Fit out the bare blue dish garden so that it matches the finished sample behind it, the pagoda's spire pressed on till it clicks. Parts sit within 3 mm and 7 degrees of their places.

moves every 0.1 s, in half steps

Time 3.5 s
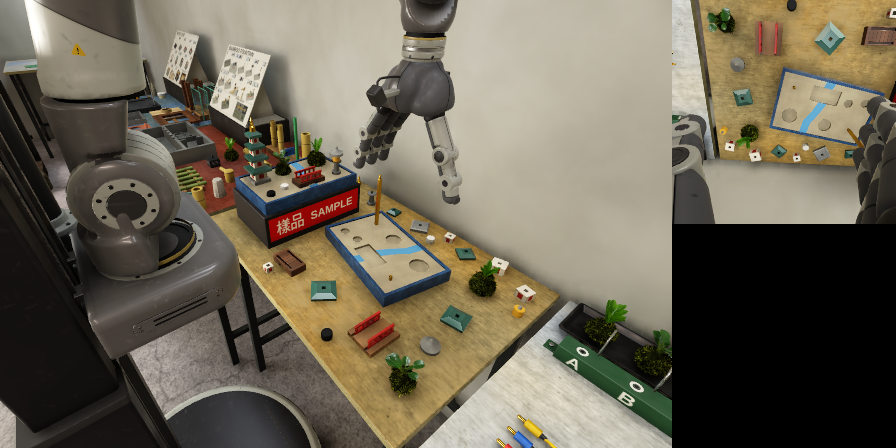C535 R531567384500600500439500579152t500408676i530590678m500590678r470590678e444460356

hold
R490502504499500501500
R477506511497500503500
R455514523496500504500
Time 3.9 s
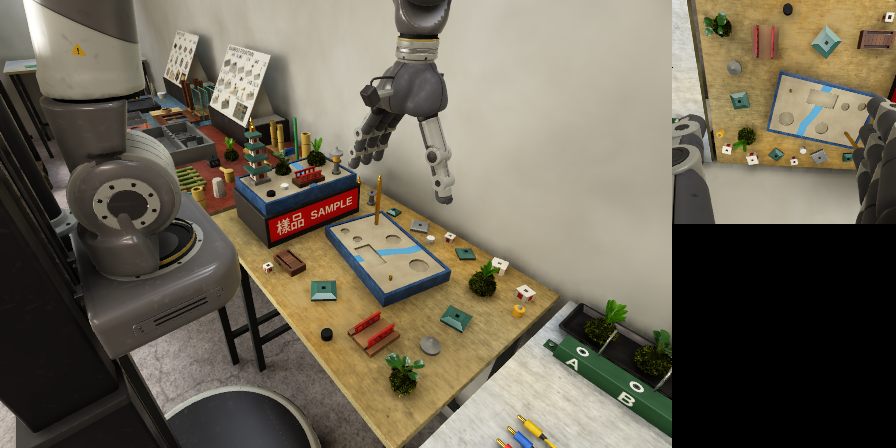C535 R528568386498600499439500579152t500408676i530590678m500590678r470590678e444460356

R429520534494500508500
R411524541492502511500
R403528547490502513500
R401530548490500513500
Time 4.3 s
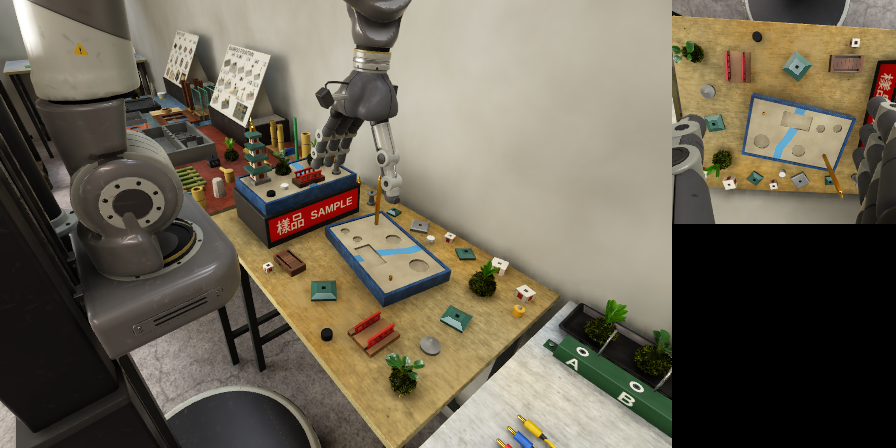C535 R508574396491599492439501580152t500408676i530590678m500590678r470590678e440460356

R401528545490500513500
R410526543492502514500
R425522536494502511500
R446516526496500510500
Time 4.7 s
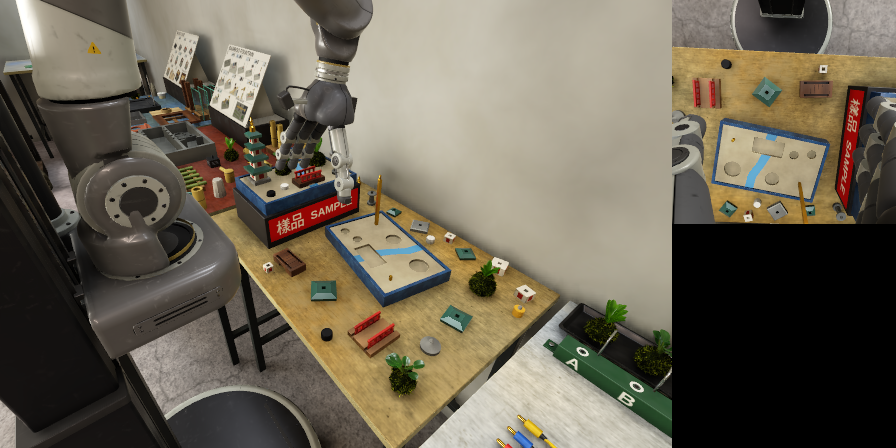C535 R489579405482597486440501580152t500408676i530590678m500590678r470590678e439460358

R465510516497500506500
R483504509
hold
R500500500
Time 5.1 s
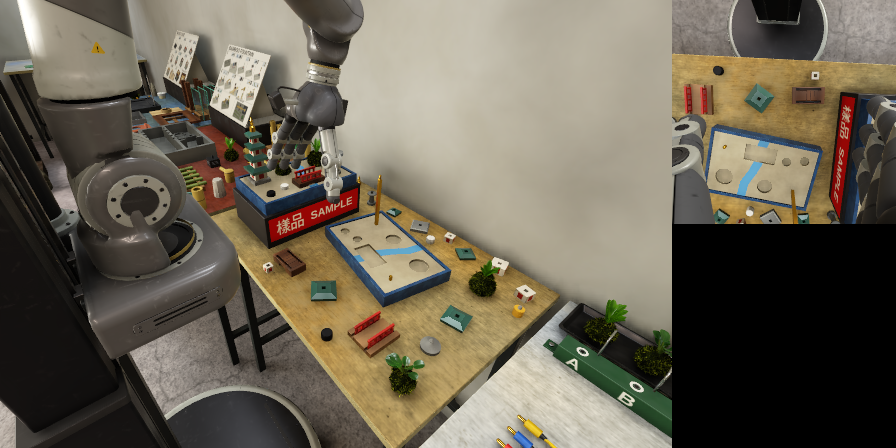C535 R486580406481597485440501580152t500408676i530590678m500590678r470590678e439460359

hold
hold
B500500502
B500500507
B500500513
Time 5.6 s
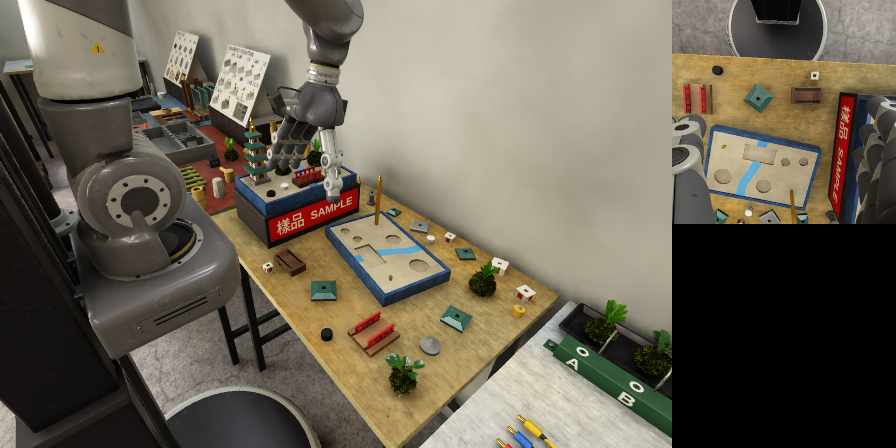C535 R485580407481597485439500580152t500408676i530590678m500590678r470590678e439460359

B500500520
B500500527
R499500501 B500500533
B500500539
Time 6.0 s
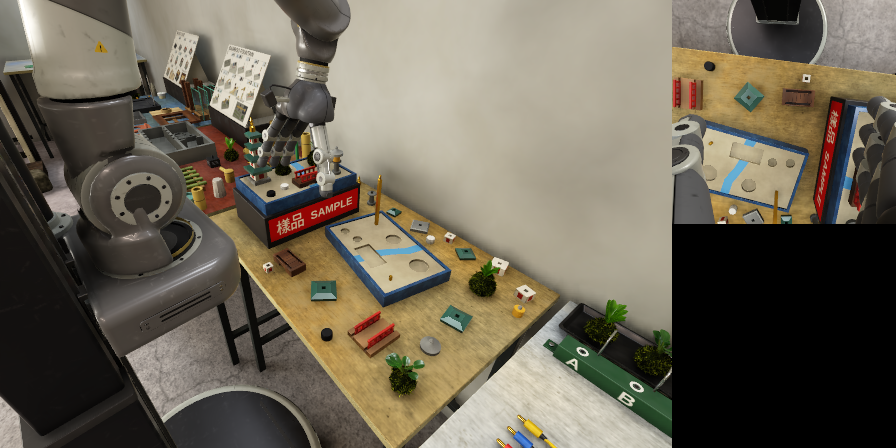C535 R480580412482597484433500575152t500408676i530590678m500590678r470590678e438460360

B500500544
B500500550
B500500555
B500500560
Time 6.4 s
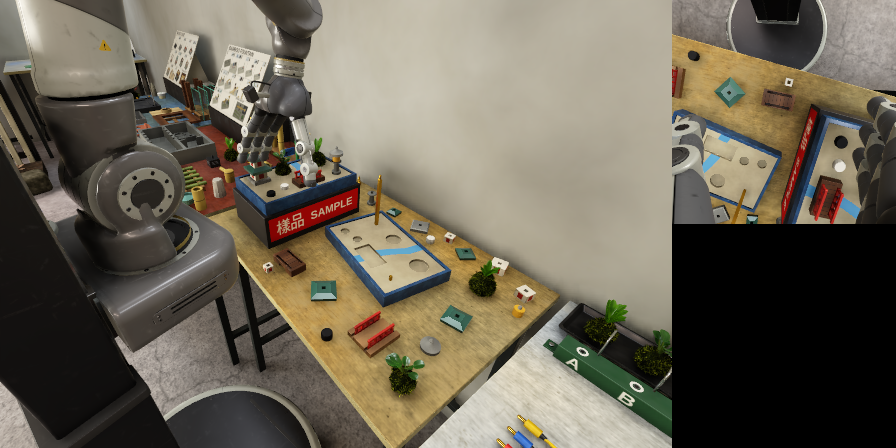C535 R468580421485597481423500564152t500408676i530590678m500590678r470590678e435460363

B500500564
B500500568
B500500572
B500500575
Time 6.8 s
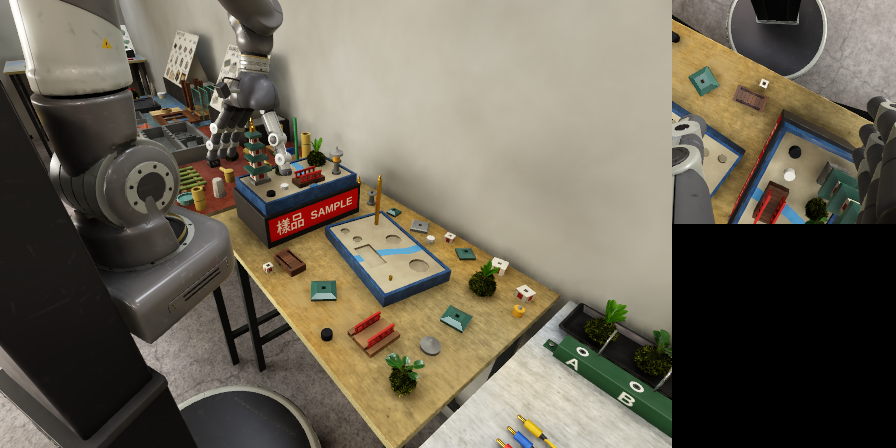C535 R451580429489597478411500546152t500408676i530590678m500590678r470590678e430460366

B500500578
R499500499 B500500580
B500500581
B500500582
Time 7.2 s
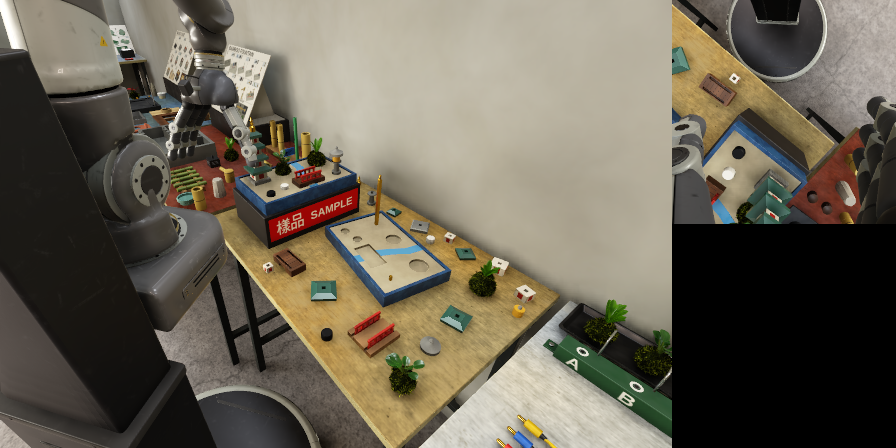C535 R429580434495597476403500523152t500408676i530590678m500590678r470590678e424460368

B500500583
B500500583
B500500583
B500500582
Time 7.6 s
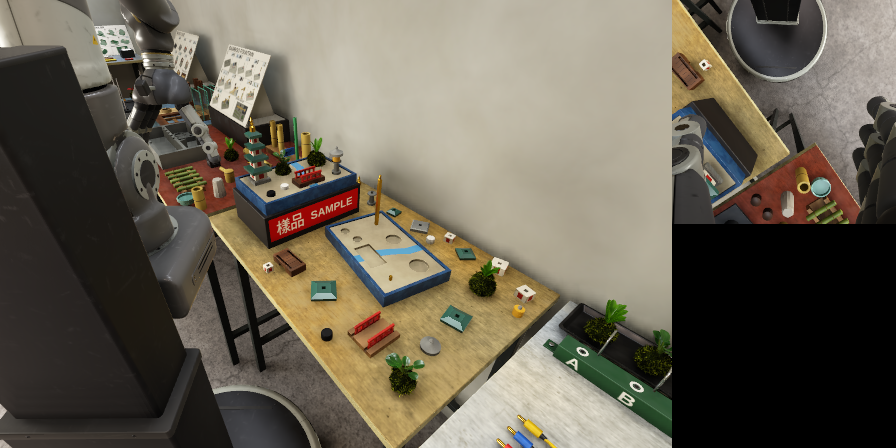C535 R405580433501597476400500497152t500408676i530590678m500590678r470590678e417460368

B500500580
B500500577
B500500575
B500500573
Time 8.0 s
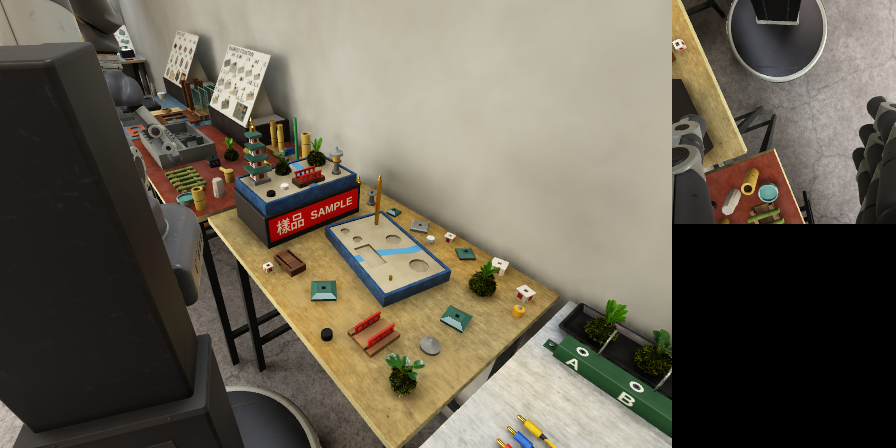C535 R383580427507597477404500473152t500408676i530590678m500590678r470590678e411460366

B500500569
B500500564
B500500560
B500500556
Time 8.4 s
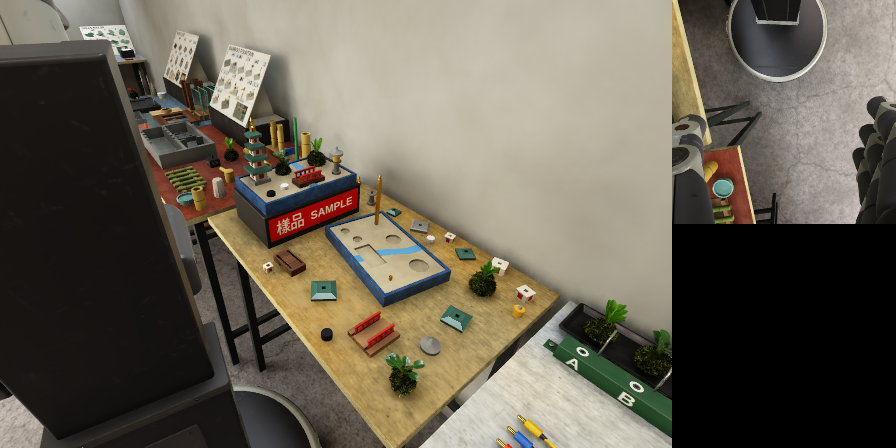C535 R367580418511597479411500455152t500408676i530590678m500590678r470590678e406460364

B500500551
B500500545
R501500501 B500500539
B500500533
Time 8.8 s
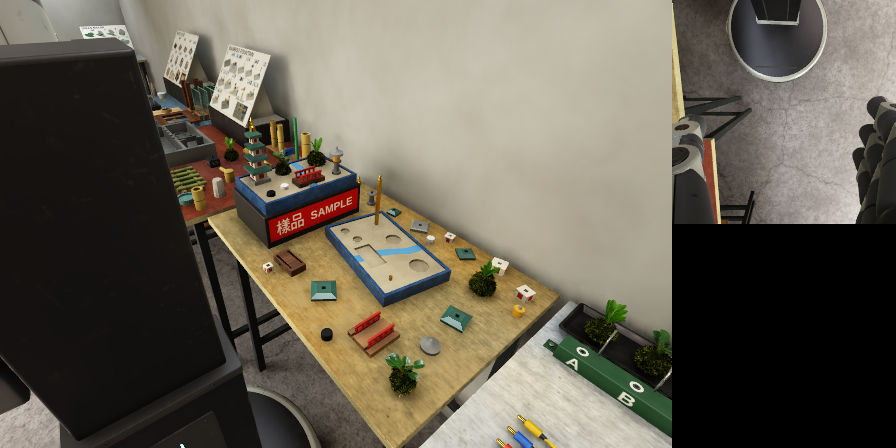C535 R357580410514597480418500442152t500408676i530590678m500590678r470590678e403460362

B500500527
B500500521
B500500515
R501500501 B500500508
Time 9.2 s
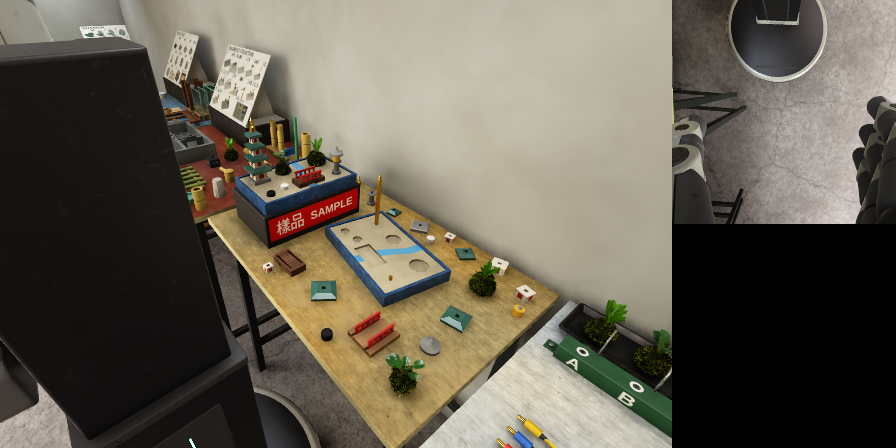C535 R352580405516597481423500437152t500408676i530590678m500590678r470590678e402460361

B503500502
B514500500
B530500499
B543500499
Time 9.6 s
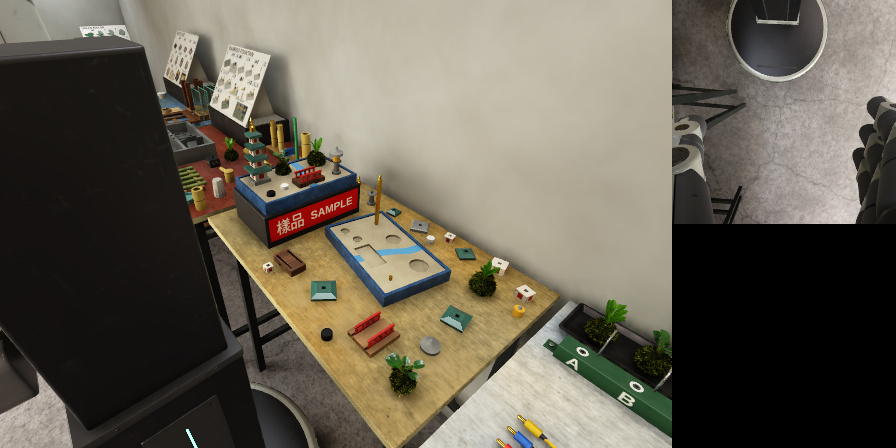C535 R348580409515597482423500436152t500408676i530590678m500590678r470590678e398460366

B550500499
B549500500
B541500500
B527500500
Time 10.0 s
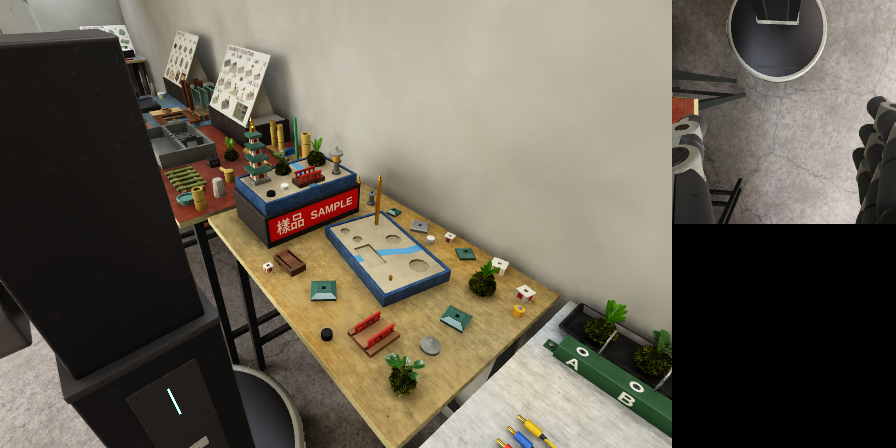C535 R334581426516597481423500437152t500408676i530590678m500590678r470590678e384460382

B511500500
R504498496500500500500 B501500496
R503498497 B499500489
B500500480
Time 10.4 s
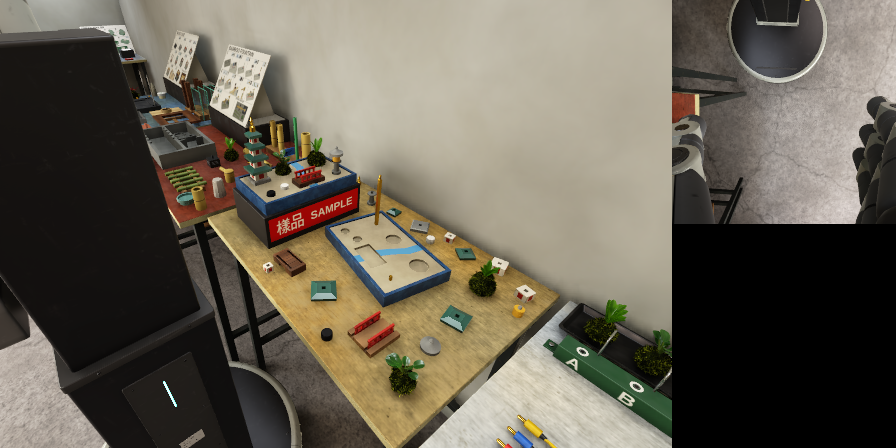C535 R334580428516597481422500438152t500408676i530590678m500590678r470590678e383460384

B500500472
B500500465
B500500458
R501500501 B500500451
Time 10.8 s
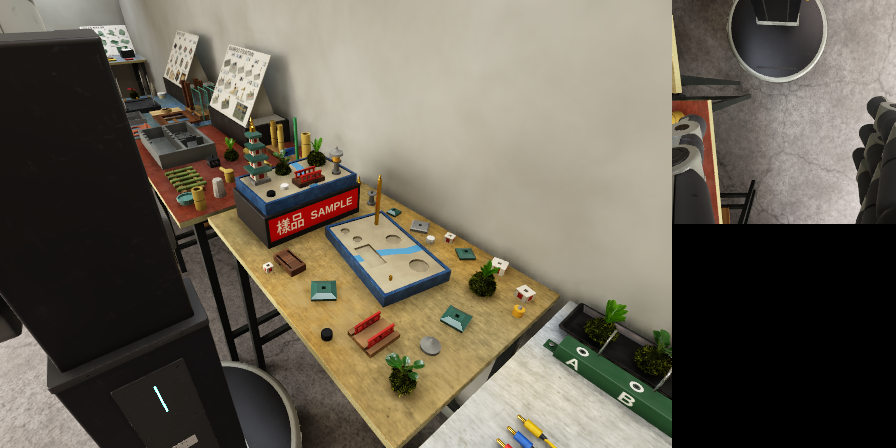C535 R341580435514597479416500446152t500408676i530590678m500590678r470590678e385460386

B500500445
B500500439
B500500434
B500500430
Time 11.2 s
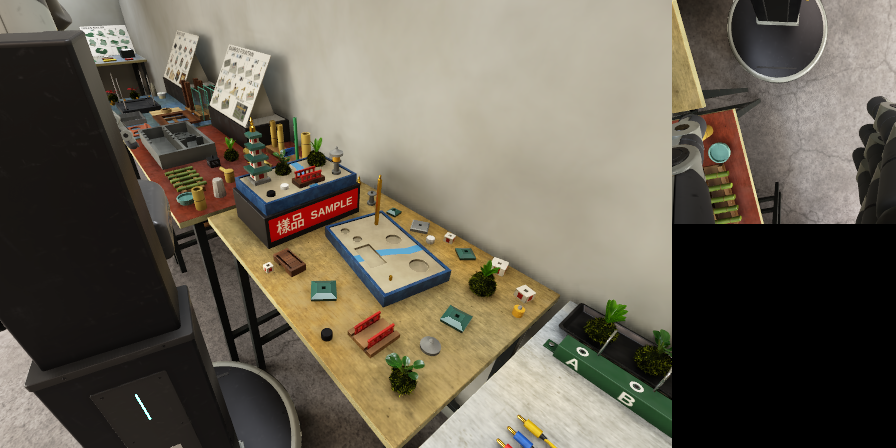C535 R355580445509597477407500463152t500408676i530590678m500590678r470590678e389460389

B500500426
B500500423
B500500421
R501500501 B500500420
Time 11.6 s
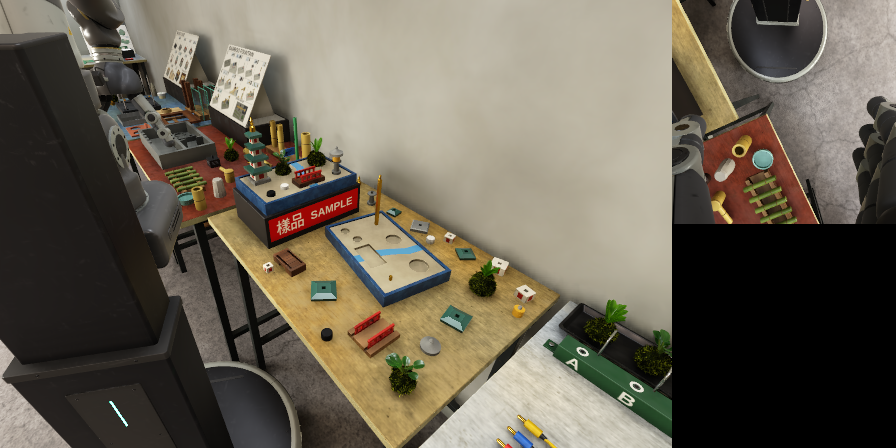C535 R375580454504597476401500486152t500408676i530590678m500590678r470590678e395460391

B500500419
B500500419
B500500420
B500500421
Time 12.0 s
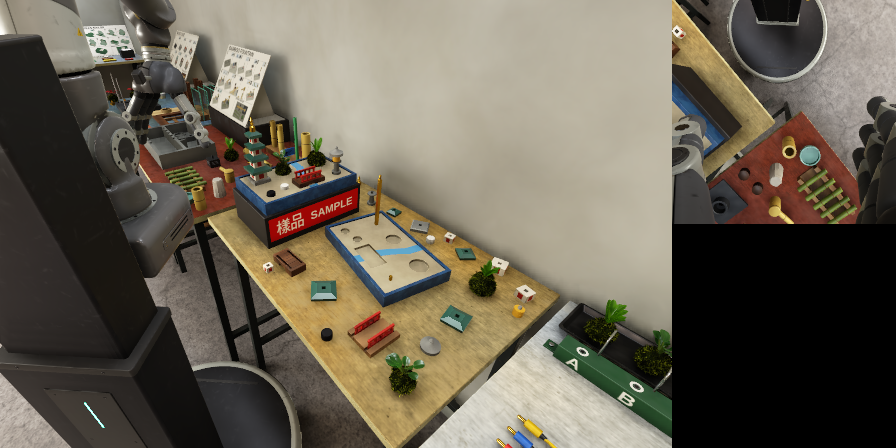C535 R398580457498597475401500511152t500408676i530590678m500590678r470590678e402460391

B500500425
B500500428
B500500432
B500500436
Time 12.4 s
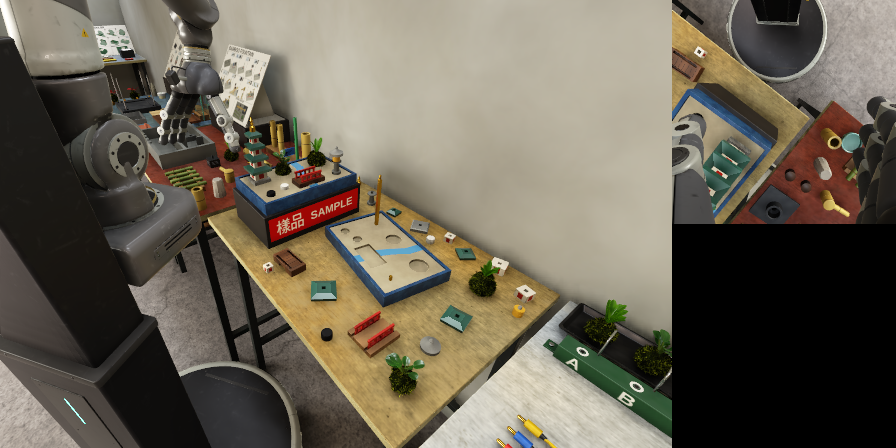C535 R419580455492597477406500533152t500408676i530590678m500590678r470590678e407460390

B500500442
B500500448
B500500454
R497500500 B500500461
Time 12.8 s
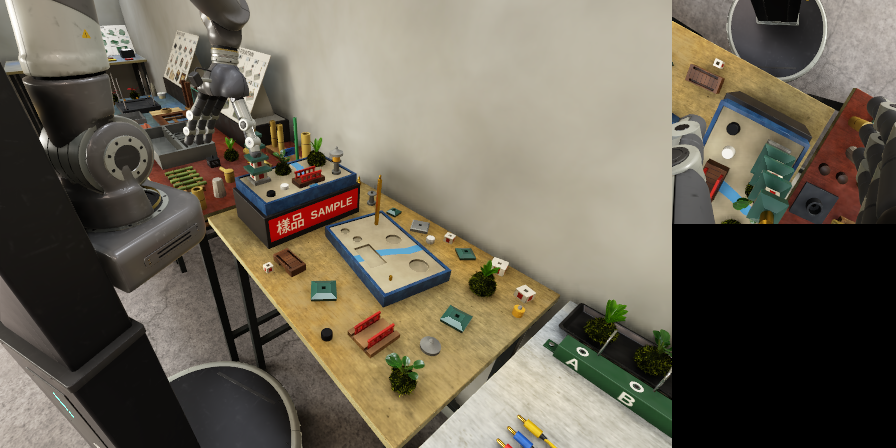C535 R434580451488597478412500548152t500408676i530590678m500590678r470590678e411460389

B500500469
B500500477
B500500484
B500500492
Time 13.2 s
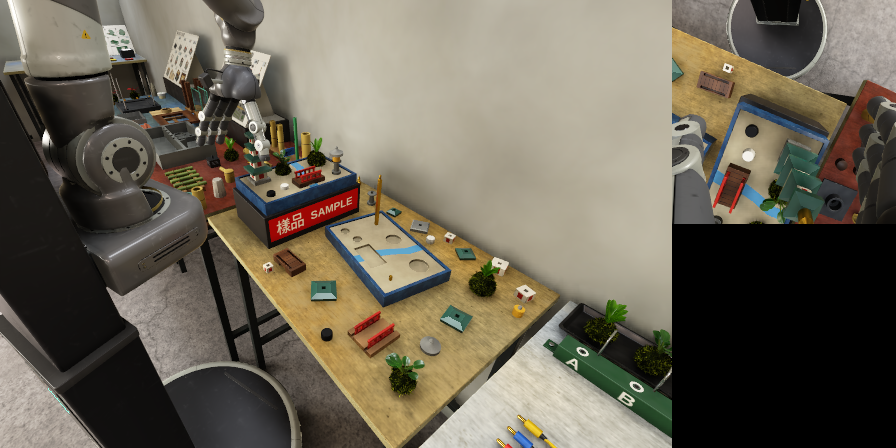C535 R440580448487597479416500554152t500408676i530590678m500590678r470590678e413460388

hold
hold
R513486499
R531470497501498499500
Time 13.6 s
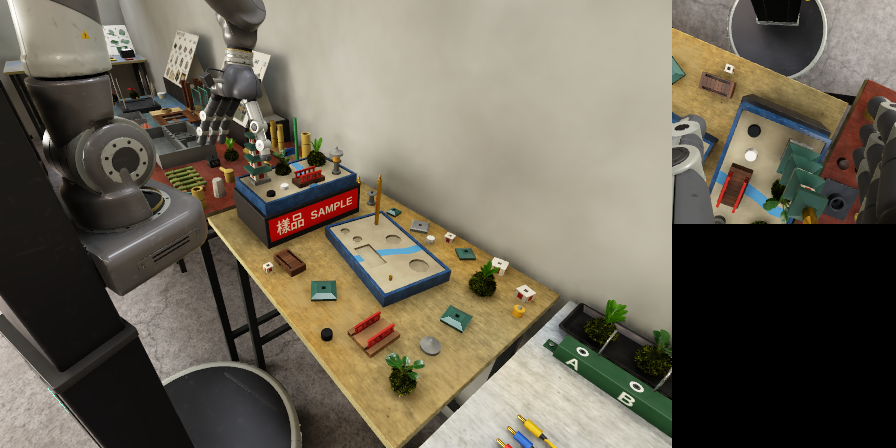C535 R441579448487597479416500555152t500408676i530590678m500590678r470590678e413460387

R557460486506496497500
R581462473507496496500
R602478466507496496500
R616498471507494496500
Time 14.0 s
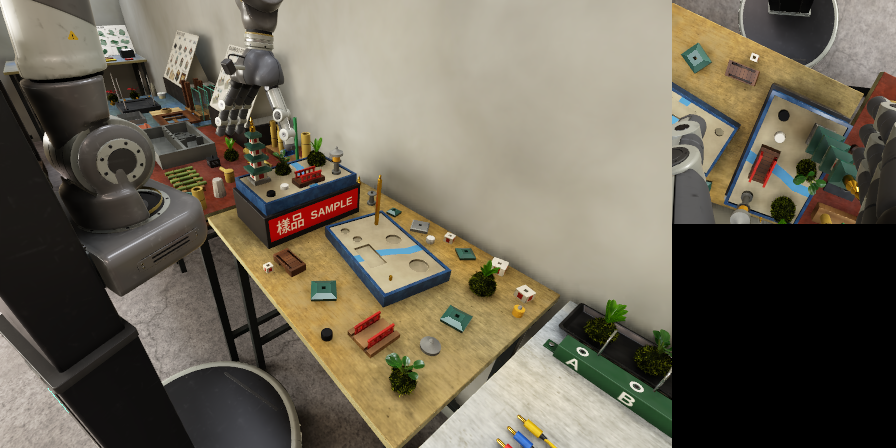C535 R458572443490598484415500552152t500408676i530590678m500590678r470590678e413459383

R623510496508494494500
R626512518510494493500
R622514534510494493500
R619514542510492493500
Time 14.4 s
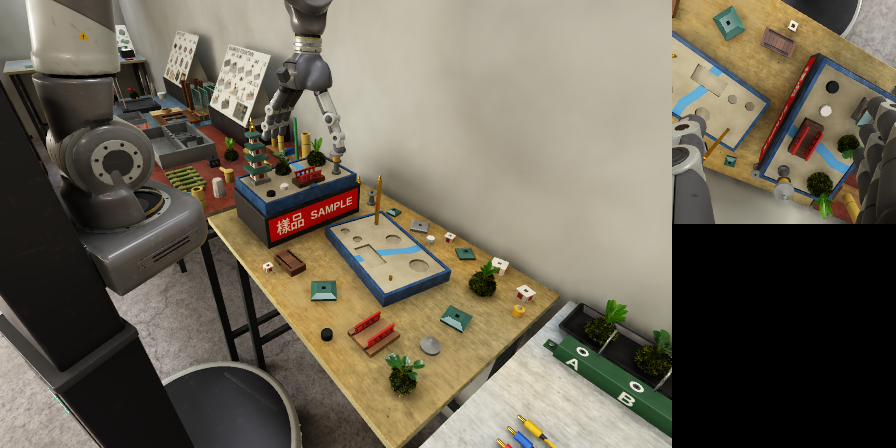C535 R485574445494599490412499548152t500408676i530590678m500590678r470590678e424462393

R617514549510492493500
R612516552510494493500
R599520542510494493500
R584520532508496494500
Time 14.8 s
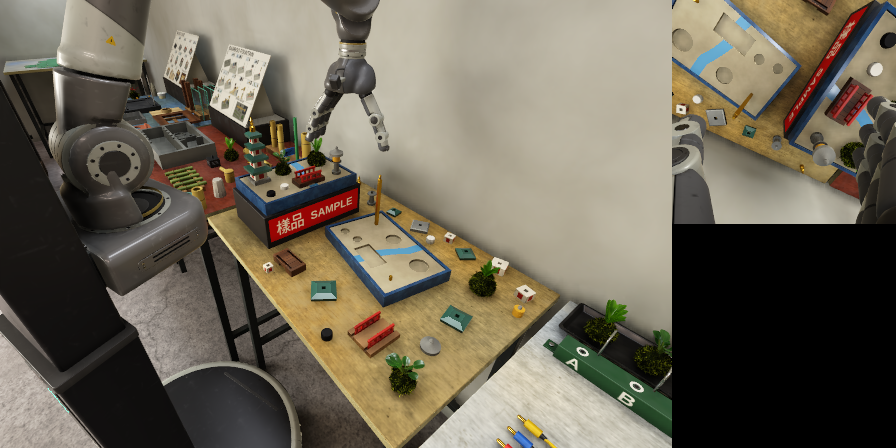C535 R510578454498600496410499543152t500408676i530590678m500590678r470590678e438468404

R559514520507498496500
R535510513506498497500
R514504506503498497500
hold
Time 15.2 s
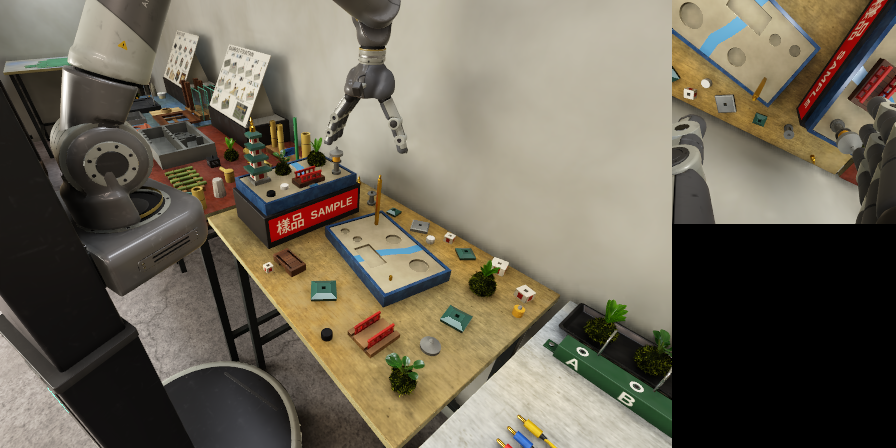C535 R520580457499600500409499542152t500408676i530590678m500590678r470590678e445471407

R499500501
R499500501501500499500
hold
R500500500
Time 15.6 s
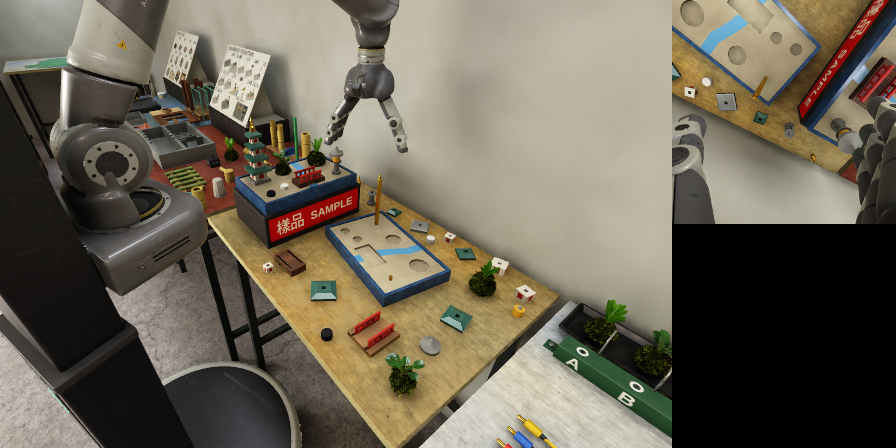C535 R520580457500600500409500542152t500408676i530590678m500590678r470590678e444471407

R503502500t500504500i500496500m500496500r500496500
R516512501t500512500i500488500m500488500r500488500
R533520501501498501500i500489500m500489500r500489500
R558528501503496500500t500510499i500490499m500490499r500490499
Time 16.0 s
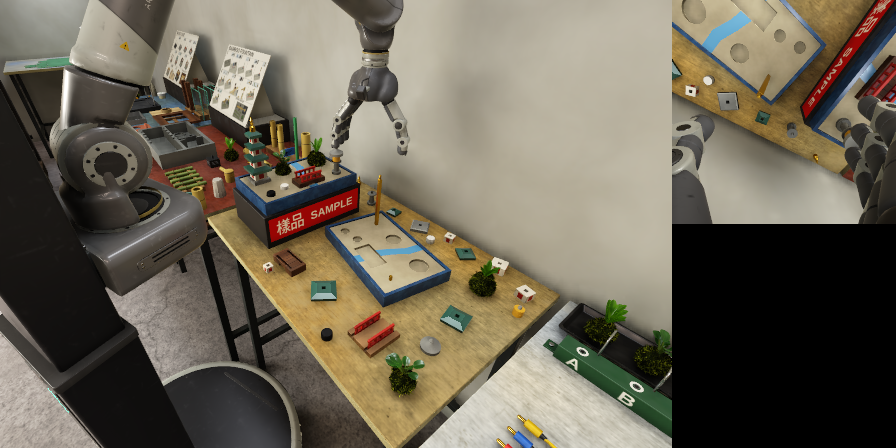C535 R523582457500600500409500541138t500418677i530579679m500579679r470579679e447473408

R579532500503496500500t500508499i500490499m500490499r500490499
R589530501504496501500t500507500i500489500m500489500r500489500
R591528503506496500500t500506500i500488500m500488500r500488500
R583538501506496500500t500507500i500488500m500488500r500488500
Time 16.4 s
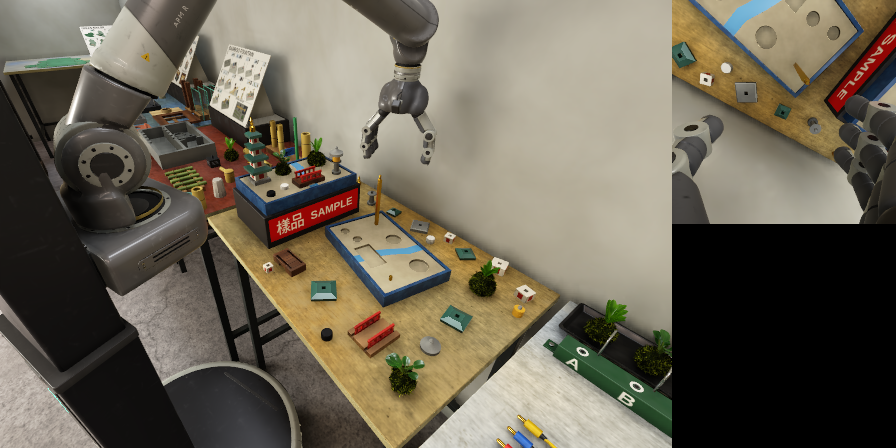C535 R542589457499600503408498538117t500426676i530566678m500566678r470566678e462483412

R572552501504496499500t500507500i500488500m500488500r500488500
R561568501504496499500t500508499i500488500m500488500r500488500
R547578501t500509499i500488500m500488500r500488500
R535586501t500510500i500488500m500488500r500488500
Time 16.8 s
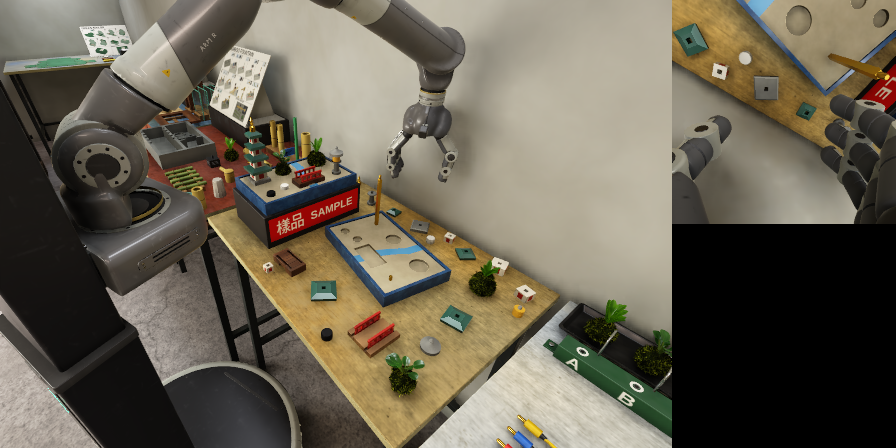C535 R556603457498600505407496536093t500435676i530551678m500551678r470551678e475496414

R530590501501498499500t500511500i500488500m500488500r500488500
R523592503t500511500i500495500m500495500r500495500
R517590500t500511500i500495500m500495500r500495500
R511586500503500497500t500512500e523544511
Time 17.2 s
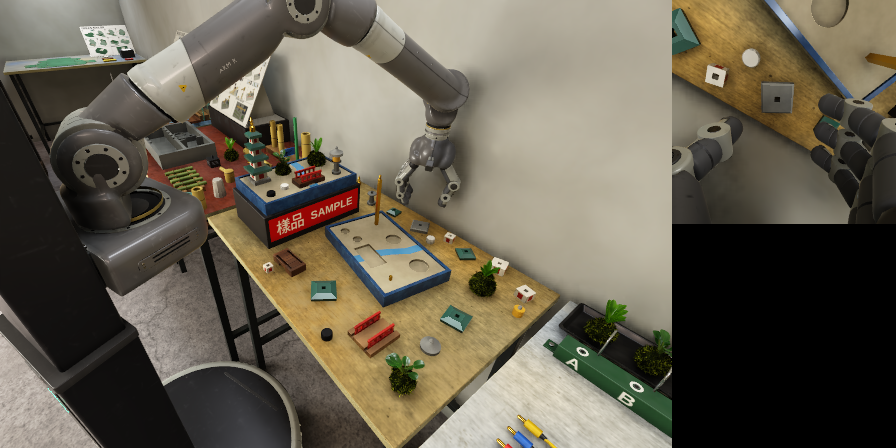C535 R561623457497600505406496535071t500447676i530542678m500542678r470542678e483509416

R506578500t500512500
R501558501t500508499i500494499m500494499r500494499
R501536501t500502500i500499500m500499500r500499500
R500516500t500506499i500497500m500497500r500497500
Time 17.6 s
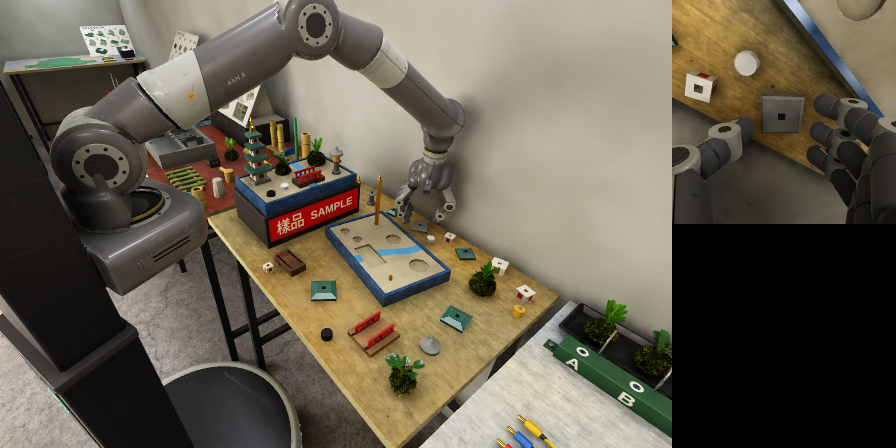C535 R562637457498600506406496535057t500457676i530537678m500537678r470537678e487516418

Rt500502500i500502500m500502500r500502500
Ri500502500m500502500r500502500
hold
R500502500
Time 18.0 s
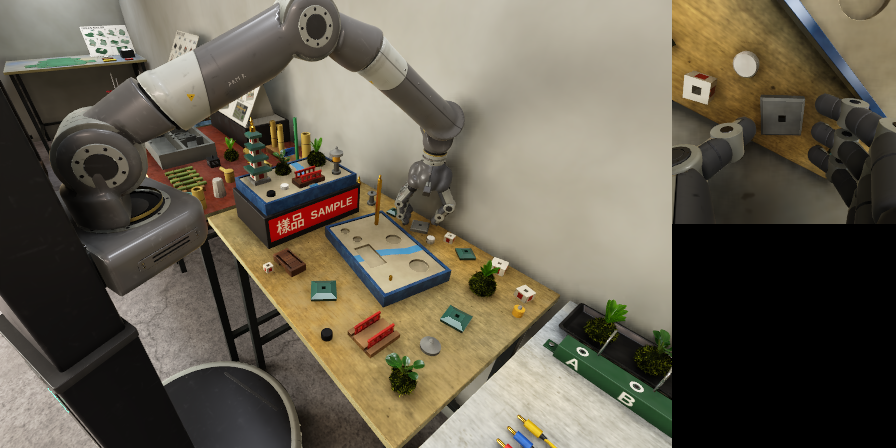C535 R562637457499600507406496535056t500459675i530539678m500539678r470539678e487516418

R500510500
R499520499
R500522500
R500516500t500504500i500496500m500496500r500496500
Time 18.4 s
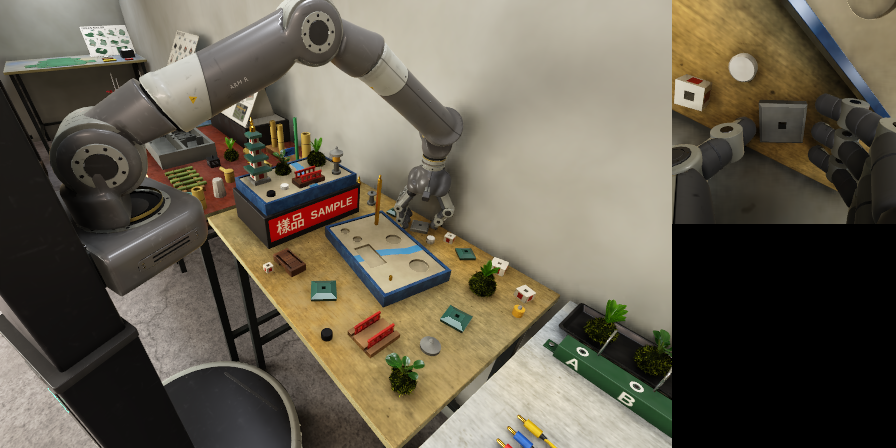C535 R562641457498600507406496535056t500459675i530539678m500539678r470539678e488518418

R500508500500498500500
Rt500504500i500495500m500495500r500495500
R500502500t500504500i500495500m500495500r500495500
Rt500504500i500496500m500496500r500496500
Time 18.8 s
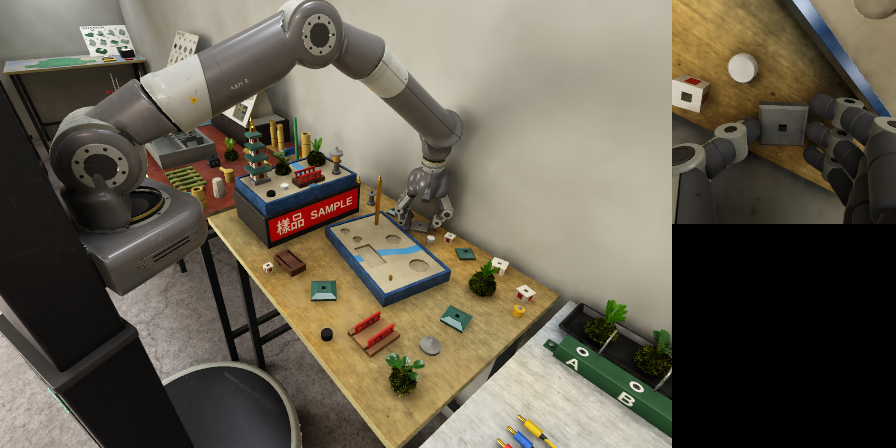C535 R562642457498600507406496534046t500464676i530533678m500533678r470533678e488519418

Rt500504500i500496500m500497500r500497500
Rt500501500i500501500m500501500r500501500
Rt500501500i500501500m500501500r500501500
Rt500503500i500499500m500498500r500499500
R499500499500502500500
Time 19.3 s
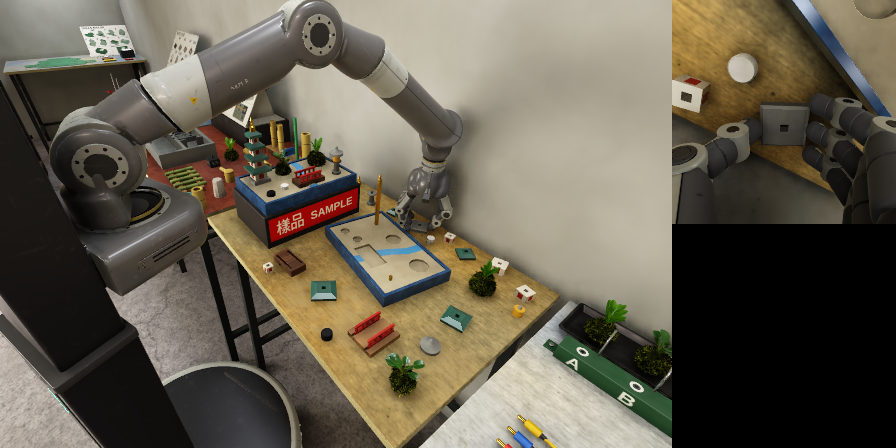C535 R562642457498600507406496534044t500466676i530532678m500533678r470532678e488519418

R496500499500508500500
R496500499500516500500i500498500r500499500
R493500499500524500500t500503499r500499500
R490500496500528500500
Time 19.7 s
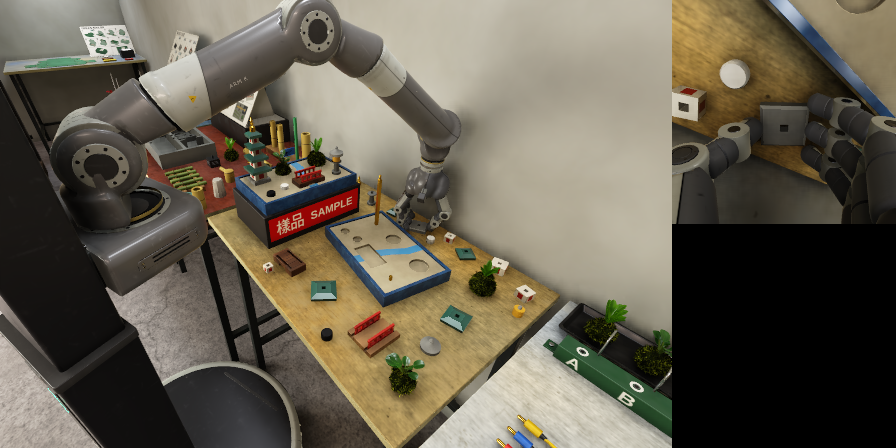C535 R561642457499600507411496545042t500466676i530531678m500532678r470530678e487517419

R489500494500530500500m500498500
R489500494500532500500m500497500
R489500497500532500500
R490500496500532500500r500499500
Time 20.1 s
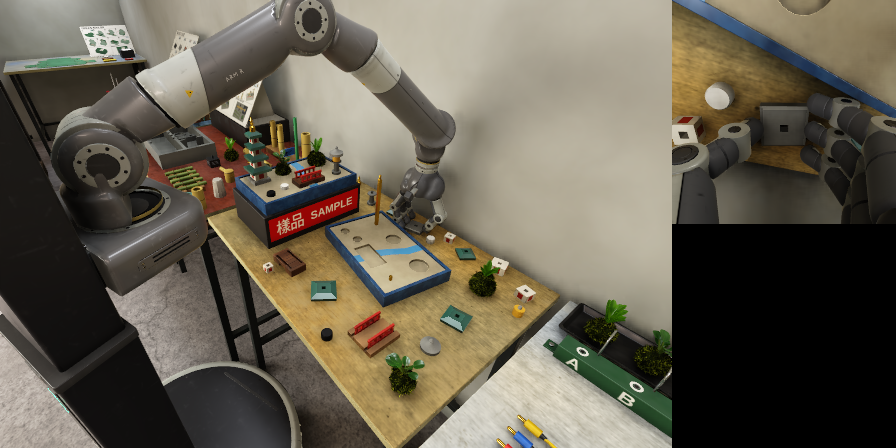C535 R559642456501600507424496565041t500467675i530531678m500531678r470530678e485514421

R490500496499532501500i500498500
R490502496499532501500
R490502496500530500500
R490500496500528500500
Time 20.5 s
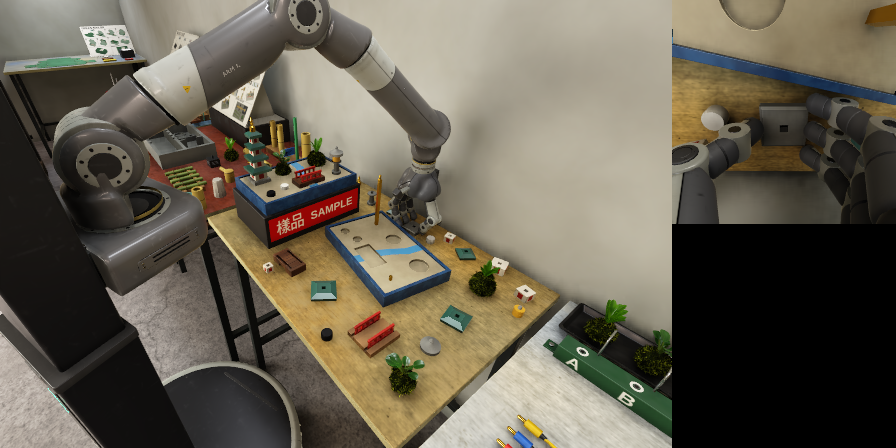C535 R557642455502600506442496581040t500467675i530530678m500531678r470529678e482512423

R492500497500520500500
R496502499500512500500
R499502499500506500500t500502500
hold
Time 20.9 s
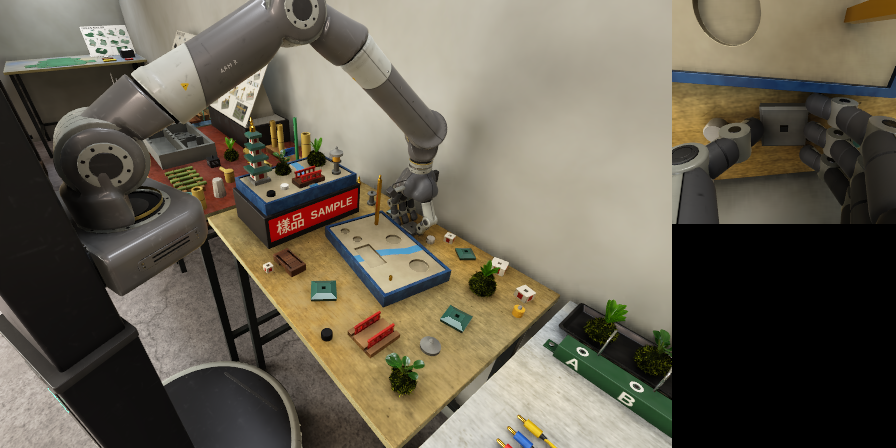C535 R556642454503600506452496587040t500467675i530529678m500531678r470529678e481511424

hold
R500502500500502500500m500498499e496502507
R500502497500506500500
R500502497500506500500
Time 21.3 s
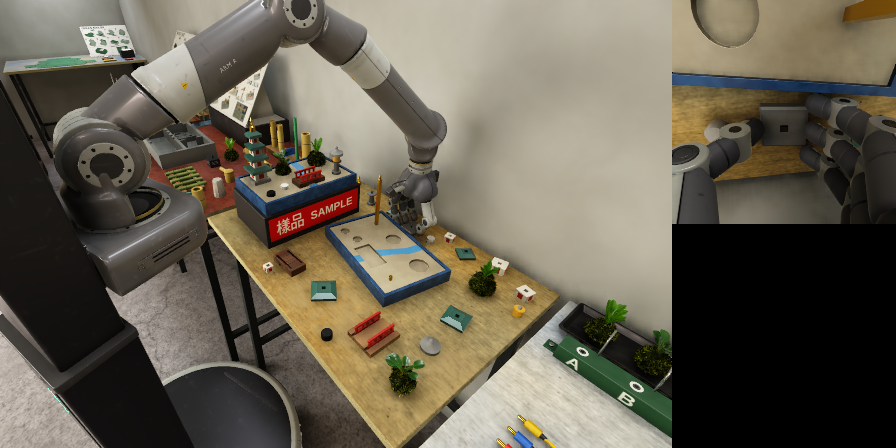C535 R556642454503600506454496589039t500468675i530529678m500530678r470529678e480511425

R500502497500504500500
R500502497
R500502497500502500500
hold
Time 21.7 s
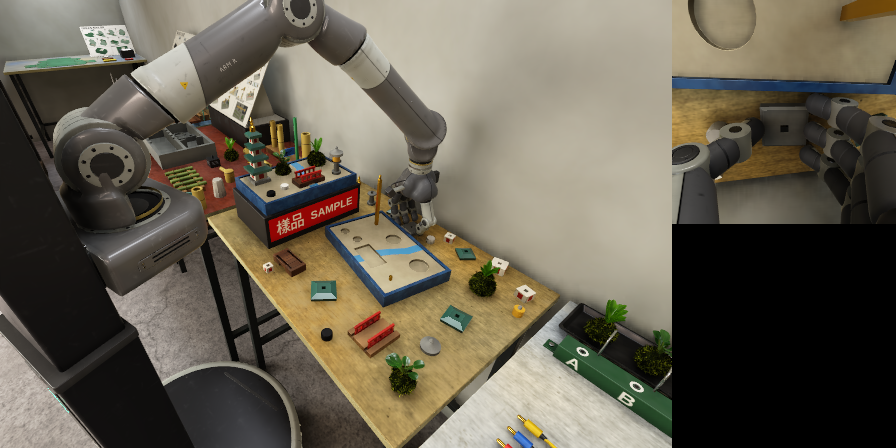C535 R556642454504600506456496590039t500468675i530529678m500530678r470529678e480511425

hold
Rm500498500
Rt500501500m500499500
Rt500499500i500501500m500501500r500501500
Rt500497500i500502500m500502500r500503500
Rt500496500i500504500m500504500r500504500
Rt500495500i500505500m500505500r500505500
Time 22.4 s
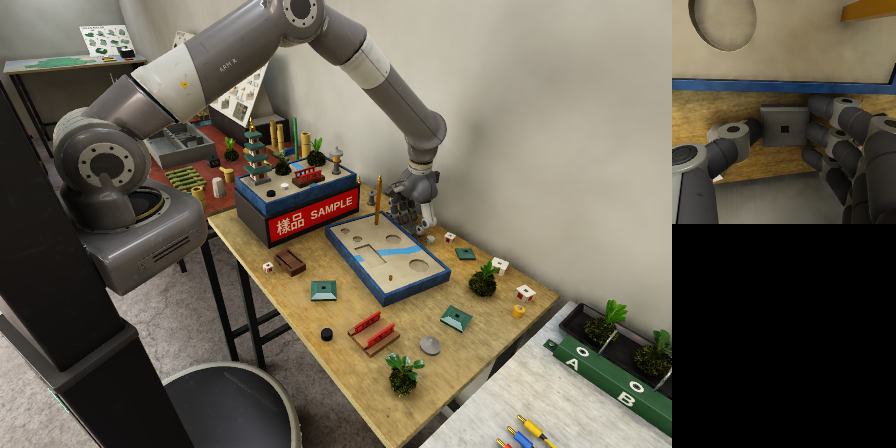C535 R556642454504600506456496590045t500465675i530532678m500533678r470532678e480511425

Rt500495500i500506500m500506500r500505500
Ri500504500
Rm500501500
Rr500501500
R500496500
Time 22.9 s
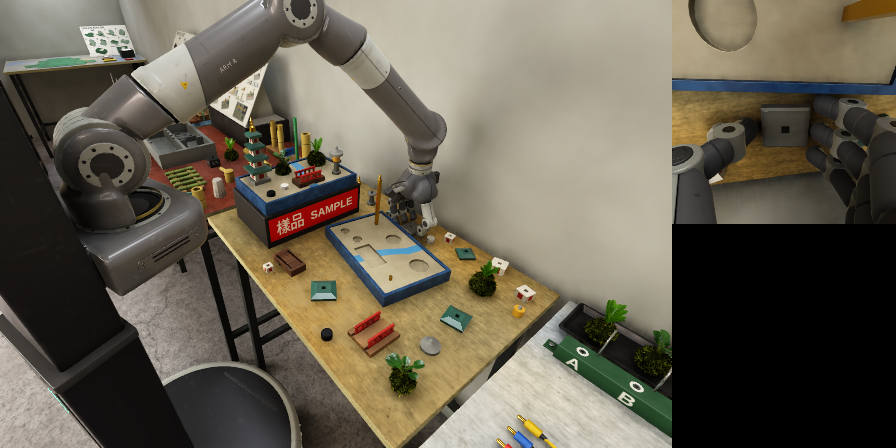C535 R556642454504600506456496590053t500461675i530537678m500538678r470536678e480511425

R499484501
R496468504t500504500i500495500m500496500r500496500
R487448518499498501500m500495500
R475436537500494503500t500504500i500495500m500495500r500496500
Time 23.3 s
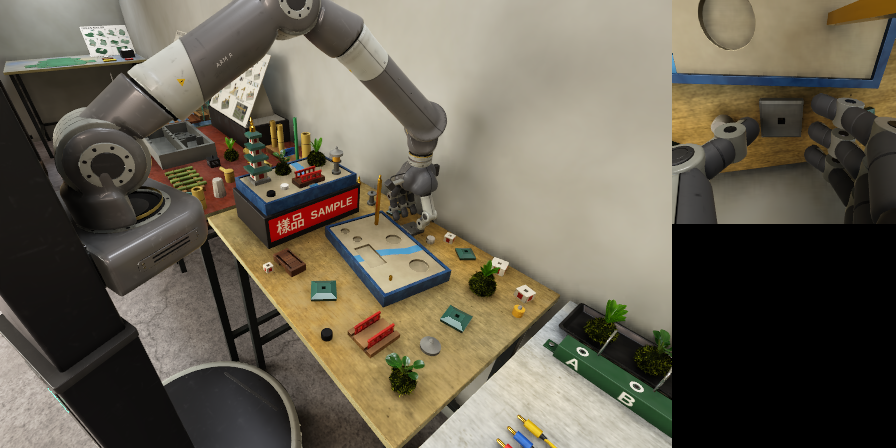C535 R555635455503600506456496589048t500463676i530534678m500534678r470534678e478507425

R458442559500490503500t500501500i500499500m500499500r500500501
R445456578499488504500t500503500i500498500m500499500r500499500
R437474589497488503500t500501500i500499500r500499500
R435486591497488503500t500502500i500498500m500498500
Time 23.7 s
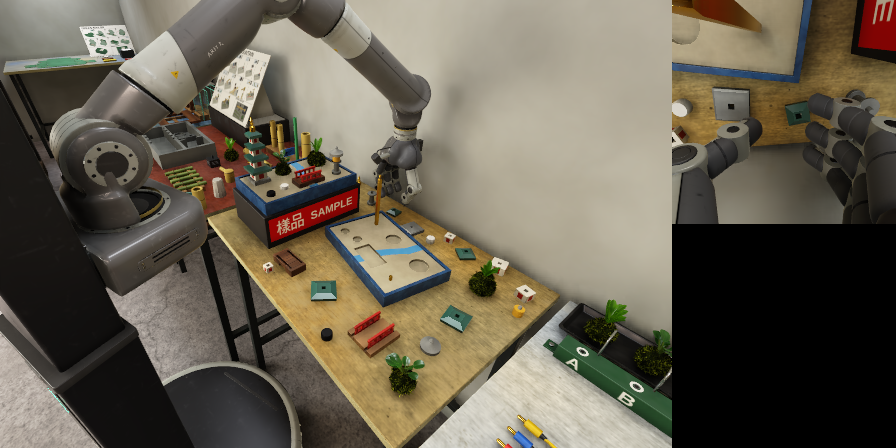C535 R543625472501600506448496585043t500466675i530531678m500532678r470532678e470502430

R439492586499488504500t500501500i500499500m500499500e468508541
R445498578499490504500t500502500i500499500m500499500r500499500
R455510562499492504500t500501500i500501500
R468520544500494503500
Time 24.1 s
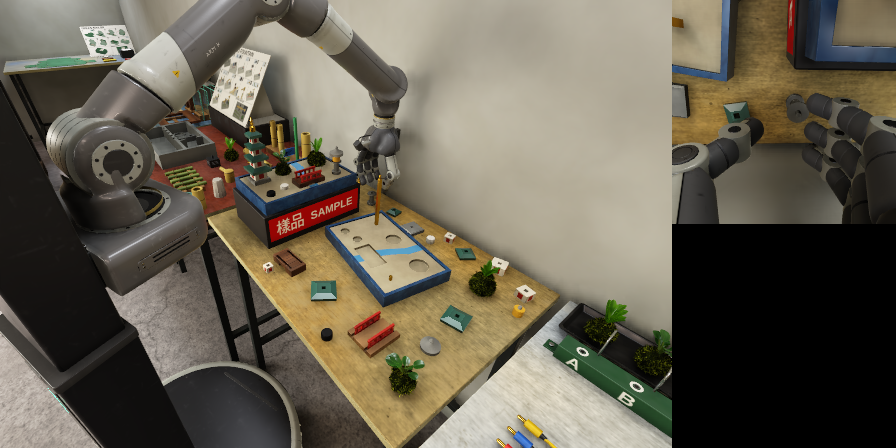C535 R531625489498600504442495581040t500467675i530530678m500531678r470532678e464505438

R484524524
R494522508500498500500
R499514501
hold
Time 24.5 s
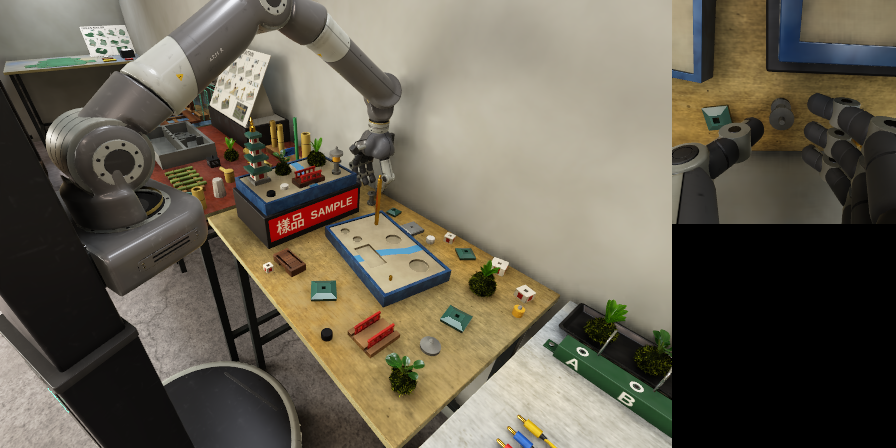C535 R529630492497600504440495580040t500467675i530531678m500531678r470531678e464508440

hold
hold
R500500500
R500510500
R500524500
